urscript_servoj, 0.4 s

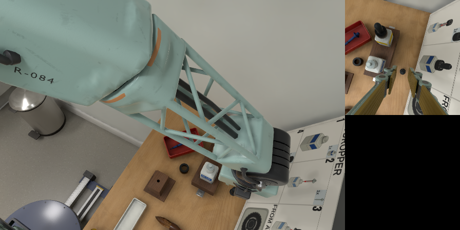R joints -33 57 85 20 35 99, 765 555 948, -4 20 -98, 99 13 -1, 34. Torso joints 285. Camera 749 260 1689, -31 46 -83, 87 49 -4
servoj([-0.5759, 1.0026, 1.4855, 0.3453, 0.6055, 1.7331])
rq_move(205)
set_torso([0.285])

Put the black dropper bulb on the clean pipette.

servoj([-0.6439, 1.0532, 1.3963, 0.0063, 0.6925, 2.0815])
